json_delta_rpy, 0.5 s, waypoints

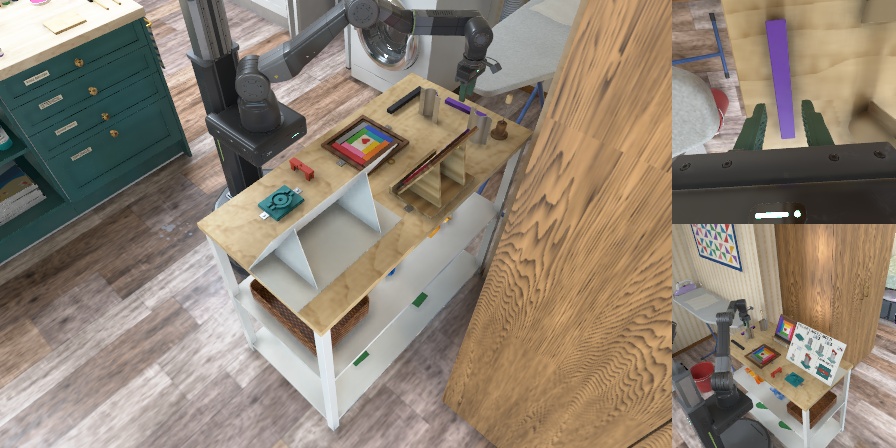R 611 472 904, 0 0 -100, 0 -100 0, 38. Base. Camera 1271 -834 1949, -45 44 -78, 73 68 -4

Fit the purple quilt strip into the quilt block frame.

{"arm": {"position": {"x": -0.4, "y": 0.5, "z": -39.6}, "rotation": {"roll": 0.1, "pitch": 0.0, "yaw": 0.8}}}
